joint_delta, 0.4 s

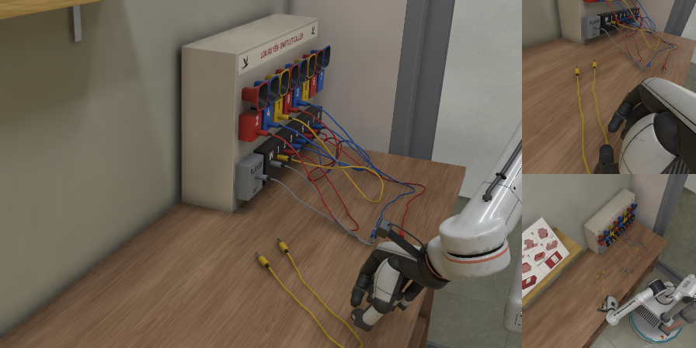R joints -71 26 103 -70 88 146, 413 429 44, 44 17 -88, 35 -94 -1, 11, tips 24 43 154, 25 90 157, 9 61 105, -14 57 93, -30 55 84. Torso joints 425. Base. Camera 166 1379 684, 39 -84 -37, -90 -43 4

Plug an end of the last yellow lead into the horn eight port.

R578533432504597496499t500500500i500500500m500500500r500500500l501500500 B500500500
